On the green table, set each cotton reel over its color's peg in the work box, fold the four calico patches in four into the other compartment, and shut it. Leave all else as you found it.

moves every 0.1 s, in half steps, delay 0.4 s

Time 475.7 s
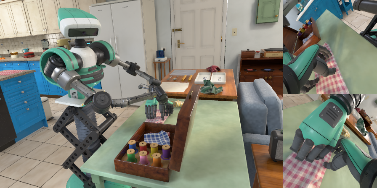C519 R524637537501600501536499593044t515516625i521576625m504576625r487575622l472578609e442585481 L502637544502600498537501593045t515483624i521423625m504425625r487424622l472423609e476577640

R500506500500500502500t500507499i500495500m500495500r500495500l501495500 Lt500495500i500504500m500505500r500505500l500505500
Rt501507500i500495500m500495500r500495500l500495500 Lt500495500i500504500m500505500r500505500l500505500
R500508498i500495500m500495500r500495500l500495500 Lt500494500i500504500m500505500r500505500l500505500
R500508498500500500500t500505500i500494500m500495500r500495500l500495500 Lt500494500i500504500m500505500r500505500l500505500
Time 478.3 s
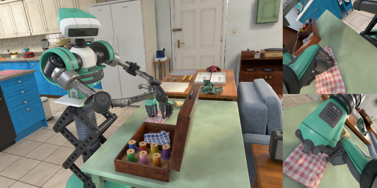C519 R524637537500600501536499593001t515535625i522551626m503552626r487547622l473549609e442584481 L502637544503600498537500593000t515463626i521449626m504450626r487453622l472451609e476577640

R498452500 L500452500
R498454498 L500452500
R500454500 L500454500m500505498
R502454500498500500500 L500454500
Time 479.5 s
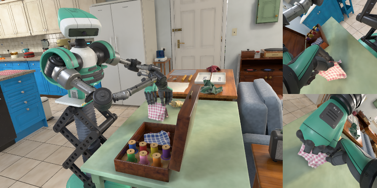C519 R524613537500600500536500593001t515536625i522551626m503552626r487547622l473549609e445579476 L503613544502600499537500593000t515463626i521450625m503452626r487453622l472451609e480570642

R513476463 L513478463
R514480460 L512482461
R512490459 L512490459
R511496457 L511496457
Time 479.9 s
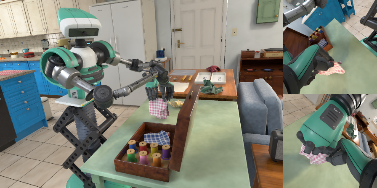C519 R526606532500600500536500593001t515536625i522551626m503552626r487547622l473549609e447575475 L505605538502600499536500593000t515463626i521450625m503452626r487453622l472451609e483570637

R513500454 L511500457
R511500455 L511502457
R511500455 L511500457
R511500455 L511500457
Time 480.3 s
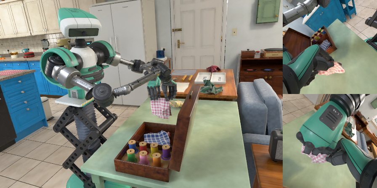C519 R529602523500600500536500593001t515536625i522551626m503552626r487547622l473549609e447572472 L508602530501600499536500593000t515463626i521450625m503452626r487453622l472451609e487571629

R510500459 L510500459
R509500463 L509502463
R508500472 L506500472
R506500480 L504500481
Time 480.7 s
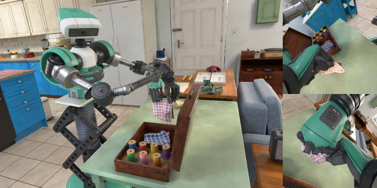C519 R532602514500600500536500593001t515536625i522551626m503552626r487547622l473549609e447570470 L510603521501600499536500593000t515463626i521450625m503452626r487453622l472451609e490572620

R502500491 L502500489
hold
R500500500
hold
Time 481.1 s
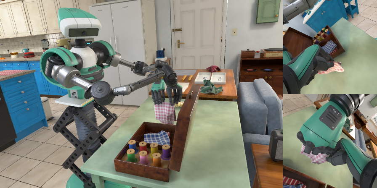C519 R533603507500600500536500593001t515536625i522551626m503552626r487547622l473549609e448569469 L512603514502600499536500593000t515463626i521450625m503452626r487453622l472451609e492572612

hold
hold
hold
hold
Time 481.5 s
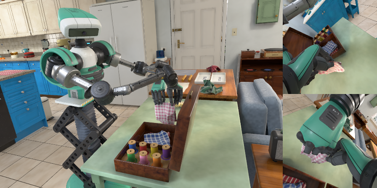C519 R534603506500600500536500593001t515536625i522551626m503552626r487547622l473549609e448568469 L512603513502600499536500593000t515463626i521450625m503452626r487453622l472451609e492572611

hold
hold
hold
R496500493 L496500493
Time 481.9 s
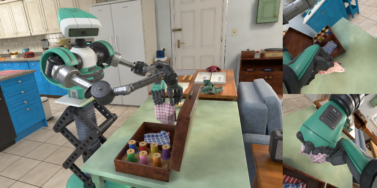C519 R534603506500600500536500593001t515536625i522551626m503552626r487547622l473549609e448568469 L512603513502600499536500593000t515463626i521450625m503452626r487453622l472451609e492572611

R492504483 L493504485e504496491
R490506473 L489506476
R487508468 L488508470
R487510466 L487508466
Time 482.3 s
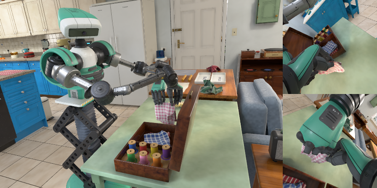C519 R534603506500600500536500593001t515536625i522551626m503552626r487547622l473549609e448568469 L512603513502600499536500593000t515463626i521450625m503452626r487453622l472451609e492572611

R485510466 L485510466
R487510468 L487510468
R487510468e485500479 L487510468
R487512468 L487510466
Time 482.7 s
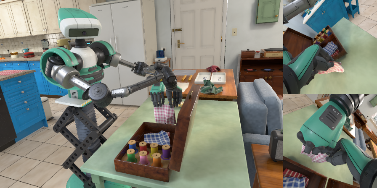C519 R531604500500600500536500593001t515536625i522551626m503552626r487547622l473549609e446570466 L510605507502600499536500593000t515463626i521450625m503452626r487453622l472451609e493572607

R487510466 L487512466
R485512468 L485512468
R487512468 L485512468
R487514468 L488514470
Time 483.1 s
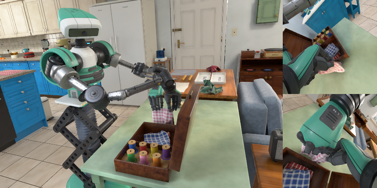C519 R529607493500600500536500593001t515536625i522551626m503552626r487547622l473549609e443571462 L507607501502600499536500593000t515463626i521450625m503452626r487453622l472451609e493573601

R487514468 L487514468
R487514468 L487512468
R487512468 L487512468
R487512468 L487514468
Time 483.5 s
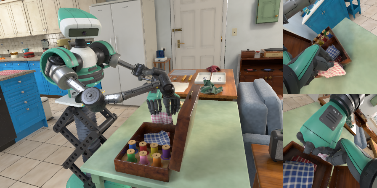C519 R526609487500600500536500593001t515536625i522551626m503552626r487547622l473549609e439572458 L504610494502600499536500593000t515463626i521450625m503452626r487453622l472451609e492574596

R487514468 L485514468
R487514468 L485512468
R487514468 L487512468
R487512468 L487514468
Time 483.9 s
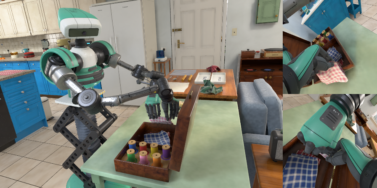C519 R523612480500600500536500593001t515536625i522551626m503552626r487547622l473549609e436573455 L502613487502600499536500593000t515463626i521450625m503452626r487453622l472451609e491574590

R487514468500500502500 L488514470
R487514468 L486514470
R488514470 L487514468
R488516470 L488516470
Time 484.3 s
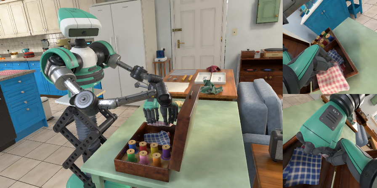C519 R521615473500600500536500593001t515536625i522551626m503552626r487547622l473549609e434574453 L499615480502600499536500593000t515463626i521450625m503452626r487453622l472451609e489575583

R488518472 L488518472
R488522474 L488522474
R491524475 L489524476
R491524477 L490524480e492494479
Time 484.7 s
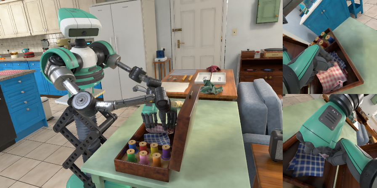C519 R518618466499600500536500593001t515536625i522551626m503552626r487547622l473549609e432574451 L497619473502600499536500593000t515463626i521450625m503452626r487453622l472451609e487575577

R492522481 L492522481e496490482
R493516485 L495516485e497490486
R496512491 L496512491e498494490
R499504494 L499504494e501496496
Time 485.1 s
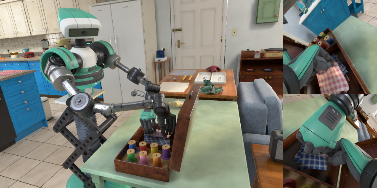C519 R516623461499600500536500593001t515536625i522551626m503552626r487547622l473549609e430575450 L494624468502600499536500593000t515463626i521450625m503452626r487453622l472451609e484575571

Le500498498
hold
hold
hold
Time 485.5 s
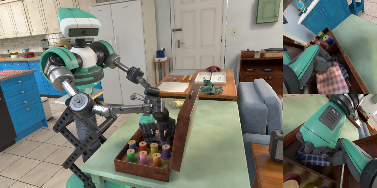C519 R515627458499600500536501593001t515536625i522551626m503552626r487547622l473549609e429575450 L493627465502600499536500593000t515463626i521450625m503452626r487453622l472451609e483573568

hold
hold
R497504497 L497504497
R496508493 L497508495e500494492
R496510491 L496508491e502490491
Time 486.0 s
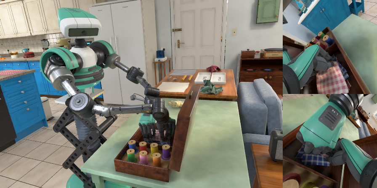C519 R515627458499600500536501593001t515536625i522551626m503552626r487547622l473549609e429575450 L493627465502600499536500593000t515463626i521450625m503452626r487453622l472451609e483573568

R496508493 L498506492e500492492
L497504497e499496494
R500500498 Le500498498
L500500500
hold
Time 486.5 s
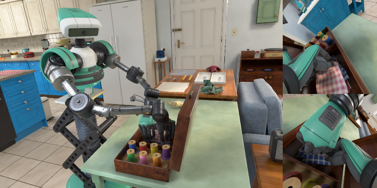C519 R514628456499600500536501593001t515536625i522551626m503552626r487547622l473549609e429576450 L493628464502600499536500593000t515463626i521450626m503452626r487453622l472451609e483572566

hold
hold
Rt501510496i499497498m501499498r500504500l499504500 Lt501488497i500500499m501499499r500496500l499496500
Rt501501498i500508501m501506499r500511501l498512501 Lt501499498i500493500m500490500r500489500l500492500
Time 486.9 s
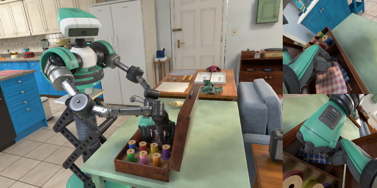C519 R514629456499600500536501593001t515536625i522551626m503552626r487547622l473549609e429575450 L493629463502600499536500593000t515463626i521450626m503452626r487453622l472451609e483571566

Rt500494499i500512500m500511499r500513500l499513500 Lt500507498i500489500m500487500r500486501l500488500
Rt500492500i500513500m500511500r501509499l500513500 Lt500510499i500488499m500487500r501491500l500487500
Ri500507499m500507500r500508499l501506499 Lr500492500l501492500
Rm500502500l501504500 Li500496500l500495500
Lt500501500
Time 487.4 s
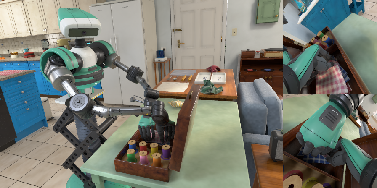C519 R514629456499600500536501593004t515537624i521556626m504556625r487554622l471557610e429575450 L493629463502600499536500593001t515462625i521446626m504446625r487446622l472445609e483571566

Rr500501500
Ll500499500
Lt500499500
hold
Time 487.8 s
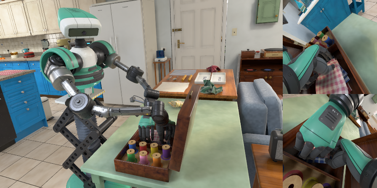C519 R514629456499600500536501593021t515529624i521565625m504565625r487564621l472566609e429575450 L493629463502600499536500593021t515471624i521435625m504435626r487436622l472434609e483571566

hold
Rt500501500
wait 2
R496494493 L496494493
R495488487 L493488487e501486487
R495478485 L493478485e508474488
R494470489 L496470489e512468491
R496462493 L498462492e514466497
R498460498 L500460498e517466503
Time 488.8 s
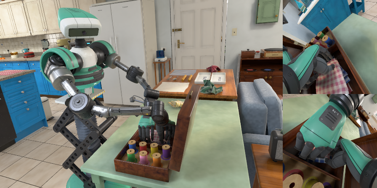C519 R514628455499600499536501593020t515530624i521565625m504564625r487565621l472567610e429575450 L492628462502600499536500593020t515470624i521436625m504435626r487435622l472433609e482571565

R501460504 L501460504e520466506
R502462508 L502462508
R504464511 L504462511
R506466517 L508466517
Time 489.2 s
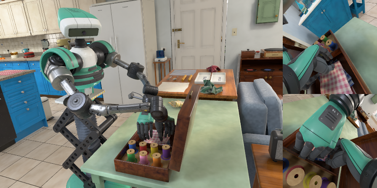C519 R513622453500600499536501593020t515530624i521565625m504564625r487565621l472567610e428574448 L491622460502600499536500593020t515470624i521436625m504435626r487435622l472433609e484565563

R508470519 L506468519
R508474517 L506472517
R505478513 L505478513
R502484510 L504486509
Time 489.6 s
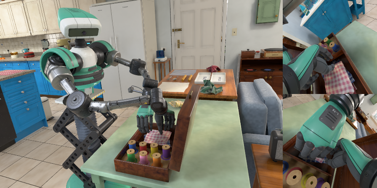C519 R513614454499600500536501593020t515530624i521565625m504564625r487565621l472567610e428572447 L492614462502600499536500593020t515470624i521436625m504435626r487435622l472433609e488560566

R501492504 L501492504
R500496502
hold
hold
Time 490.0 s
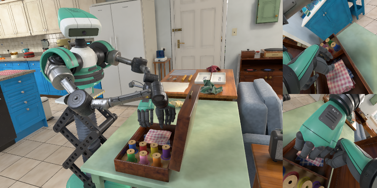C519 R515609458499600499536501593020t515530624i521565625m504564625r487565621l472567610e429571447 L493609465502600499536500593020t515470624i521436625m504435626r487435622l472433609e491558570

R504496511500502500500 L507496521
R511494522 L513492542
R516490536500502500500 L520488567500498502500e528494566
R519486543500502500500 L523486581e529492580
R523484548500504498500 L527484588500498502500
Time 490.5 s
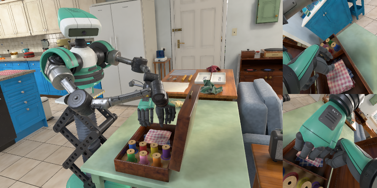C519 R515608458499600500536501593020t515530624i521565625m504564625r487565621l472567610e429570447 L493608465502600499536500593020t515470624i521436625m504435626r487435622l472433609e491557570

R522484546500504498500 L527484588502498502500
R518482547500504500500e512494510 L527484588502496502500
R514484548500506500500 L526484586500494502500
R513484550500508500500 L529488588500492502500
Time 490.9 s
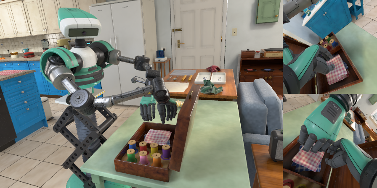C519 R518606465499600500538501593020t515530624i521565625m504564625r487565621l472567610e432571449 L497606478501600499535500594020t515470624i521436625m504435626r487435622l472433609e496556583

R511484551500508500500 L531492588502490502500e497490582
R510484549500506500500 L531494588502486502500e493488581
R510484549502506500500 L533496587502484502500e487490583
R507486552502508500500 L533498587500482502500e481492582
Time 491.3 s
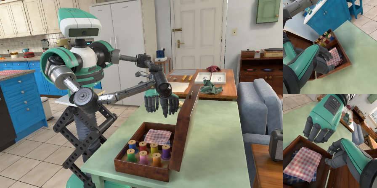C519 R522603474500600499541501591020t515530624i521565625m504564625r487565621l472567610e435570451 L503603496501600499532501595020t515470624i521436625m504435626r487435622l472433609e499556601

R504488550500508498500 L533498587500480500500
R503492553500506498500 L532498585500480500500
R499494553500504500500 L532498585502482500500
R499496551500504500500 L533498587502482502500
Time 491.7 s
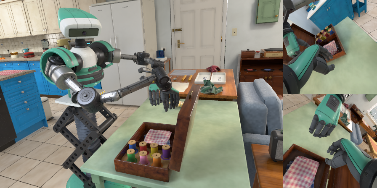C519 R524600485499600500545500589020t515530624i521565625m504564625r487565621l472567610e437571454 L509602514500600500523500597020t515470624i521436625m504435626r487435622l472433609e497554619

R497498552500506500500 L535498587500482502500
R495500554 L534498585500480500500
R493500553500504500500 L532498585502480500500
R495500552500504500500 L532496585502482500500e462476551
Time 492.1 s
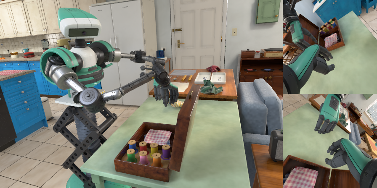C519 R525598496500600500550500587020t515530624i521565625m504564625r487565621l472567610e438572457 L516602533500600499509501600020t515470624i521436625m504435626r487435622l472433609e491552635

R495500552500504500500 L535498587500482500500
R495502552500504500500 L540502583500482500500
R493502553500504500500 L544504583500484500500
R493500553500504500500 L546506580500488500500
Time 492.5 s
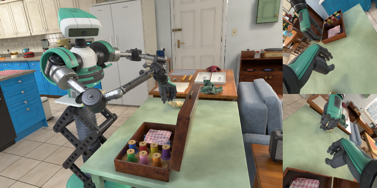C519 R524598507500600500552500585020t515530624i521565625m504564625r487565621l472567610e439574460 L523601551500600500495500600020t515470624i521436625m504435626r487435622l472433609e483550648

R495500552500504500500 L547508578500488500500
R495502554502504500500 L549508576502488500500
R495502552500506500500 L549508576502488500500
R494500548 L546506572500488500500
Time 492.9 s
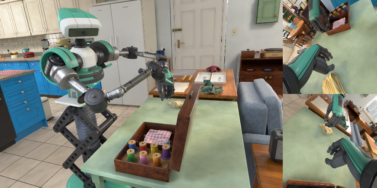C519 R523598518499600500555501584020t515530624i521565625m504564625r487565621l472567610e441575463 L531602569500600499482501598020t515470624i521436625m504435626r487435622l472433609e475546656

R495498542500504498500 L540506563500490500500
R497500533 L531506549500492500500
R497502523 L524504534
R499500513 L512502518502498500500
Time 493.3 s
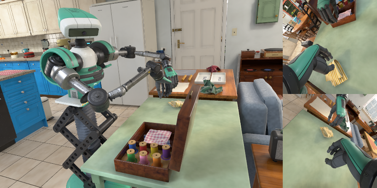C519 R521599530499600500558501582020t515530624i521565625m504564625r487565621l472567610e443577468 L541603585500600500474500597020t515470624i521436625m504435626r487435622l472433609e472545659

L503500505
hold
hold
hold
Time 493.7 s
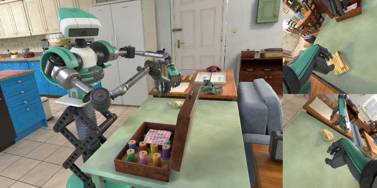C519 R521599537500600500559500581020t515530624i521565625m504564625r487565621l472567610e444577471 L548605596499600499468501595020t515470624i521436625m504435626r487435622l472433609e471545660

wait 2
L498508500500490500500t500503500i500497500m500497500r500497500l500497500
L495516503500482500500
L491528506500472500500
L488534509500466500500
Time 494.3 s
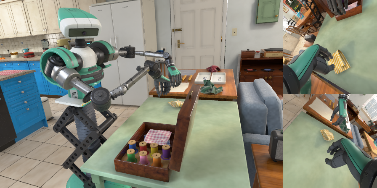C519 R521599538500600500559500581020t515530624i521565625m504564625r487565621l472567610e444577472 L549605597500600500468500595020t515470624i521436625m504435626r487435622l472433609e471545660

L488536509500462500500
L488536509500462500500
L487538507500462500500
L487538507500462500500
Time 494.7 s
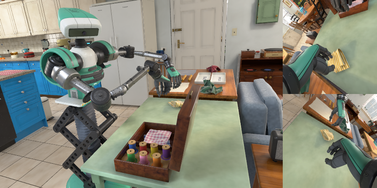C519 R521599538500600500559500581020t515530624i521565625m504564625r487565621l472567610e444577472 L548608597499600500457500590026t515473624i521433625m504433626r487432622l472430609e469545662

L487532507500464498500
L489528506500468498500
L493522504500476500500
L495518503500482500500
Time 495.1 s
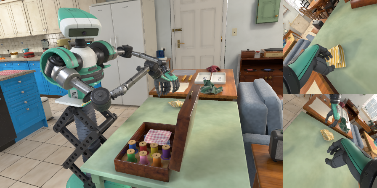C519 R521599538500600500559500581020t515530624i521565625m504564625r487565621l472567610e444577472 L545616599499600500434500575026t515473624i521433625m504432626r487432622l472430609e465544664

L496510501500490500500
hold
hold
L500498500
